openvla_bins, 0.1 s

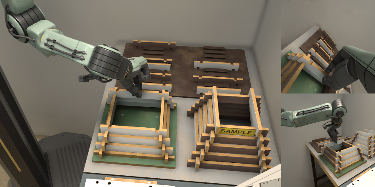R -6 -11 961, 32 68 66, 20 -73 65, 0, tips 19 44 149, 22 68 150, 8 54 76, -13 51 67. Base. Camera 818, -2 -69 -73

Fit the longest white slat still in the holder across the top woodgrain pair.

128 127 127 128 128 128 0 128 128 128 128 128 128 128 128 128 128 128 128 128 128 128
